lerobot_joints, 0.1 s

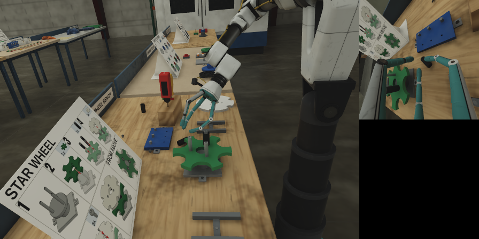R joints 60 73 -99 130 -163 22 48, 414 -116 66, 55 57 -61, -42 -45 -79, 35, tips 0 -24 199, 21 12 199, -21 12 199. Torso joints 482. Base. Camera 265 684 515, 19 -87 -45, -98 -17 -9
{"j1.pos": 59.6, "j2.pos": 73.5, "j3.pos": -98.7, "j4.pos": 129.6, "j5.pos": -162.6, "j6.pos": 21.5, "j7.pos": 47.8, "grip.pos": 20, "thumb_x.pos": 0.0, "thumb_y.pos": -23.9, "thumb_z.pos": 199.1, "index_x.pos": 20.6, "index_y.pos": 12.0, "index_z.pos": 199.4, "middle_x.pos": -21.0, "middle_y.pos": 12.1, "middle_z.pos": 199.2, "t1.pos": 482.0, "forward.pos": 0.0, "left.pos": 0.0, "turn_left.pos": 0.0}

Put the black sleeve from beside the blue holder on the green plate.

{"j1.pos": 51.5, "j2.pos": 70.9, "j3.pos": -92.6, "j4.pos": 126.0, "j5.pos": -164.1, "j6.pos": 20.7, "j7.pos": 46.8, "grip.pos": 20, "thumb_x.pos": 0.0, "thumb_y.pos": -23.9, "thumb_z.pos": 199.1, "index_x.pos": 20.5, "index_y.pos": 12.2, "index_z.pos": 199.5, "middle_x.pos": -21.7, "middle_y.pos": 12.4, "middle_z.pos": 199.3, "t1.pos": 481.7, "forward.pos": 0.1, "left.pos": 0.0, "turn_left.pos": 0.0}
